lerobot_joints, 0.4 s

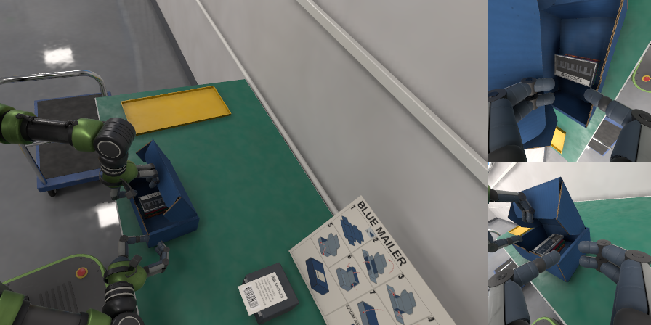R joints 33 -12 72 77 -104 -15, 412 -162 136, 78 58 -25, 55 -82 -18, 24, tips 0 -21 130, 12 20 130, -12 20 130. L joints -35 0 94 6 -103 35, 441 2 138, 48 -1 -88, -88 1 -48, 39, tips 0 29 130, 12 -28 130, -12 -28 130. Torso joints 796. Base. Camera 332 -519 913, 43 48 -76, 85 -50 16
{"right_j1.pos": 33.0, "right_j2.pos": -12.4, "right_j3.pos": 72.4, "right_j4.pos": 76.6, "right_j5.pos": -103.9, "right_j6.pos": -14.8, "right_grip.pos": 19, "right_thumb_x.pos": 0.0, "right_thumb_y.pos": -21.2, "right_thumb_z.pos": 129.6, "right_index_x.pos": 11.5, "right_index_y.pos": 20.0, "right_index_z.pos": 130.4, "right_middle_x.pos": -11.5, "right_middle_y.pos": 20.1, "right_middle_z.pos": 130.2, "left_j1.pos": -34.7, "left_j2.pos": 0.2, "left_j3.pos": 93.6, "left_j4.pos": 6.5, "left_j5.pos": -103.1, "left_j6.pos": 34.9, "left_grip.pos": 31, "left_thumb_x.pos": 0.0, "left_thumb_y.pos": 28.9, "left_thumb_z.pos": 129.7, "left_index_x.pos": 11.5, "left_index_y.pos": -27.7, "left_index_z.pos": 130.5, "left_middle_x.pos": -11.5, "left_middle_y.pos": -27.7, "left_middle_z.pos": 130.4, "t1.pos": 795.7, "forward.pos": 0.0, "left.pos": 0.0, "turn_left.pos": 0.0}

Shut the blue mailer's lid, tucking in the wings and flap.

{"right_j1.pos": 33.0, "right_j2.pos": -12.4, "right_j3.pos": 72.4, "right_j4.pos": 76.7, "right_j5.pos": -103.9, "right_j6.pos": -14.8, "right_grip.pos": 19, "right_thumb_x.pos": 0.0, "right_thumb_y.pos": -21.4, "right_thumb_z.pos": 129.5, "right_index_x.pos": 11.5, "right_index_y.pos": 20.2, "right_index_z.pos": 130.4, "right_middle_x.pos": -11.5, "right_middle_y.pos": 20.5, "right_middle_z.pos": 130.1, "left_j1.pos": -37.7, "left_j2.pos": -3.3, "left_j3.pos": 91.5, "left_j4.pos": 2.8, "left_j5.pos": -92.2, "left_j6.pos": 37.0, "left_grip.pos": 31, "left_thumb_x.pos": 0.0, "left_thumb_y.pos": 29.1, "left_thumb_z.pos": 129.8, "left_index_x.pos": 11.5, "left_index_y.pos": -27.2, "left_index_z.pos": 130.9, "left_middle_x.pos": -11.5, "left_middle_y.pos": -27.6, "left_middle_z.pos": 130.3, "t1.pos": 795.7, "forward.pos": 0.2, "left.pos": 0.0, "turn_left.pos": 0.0}
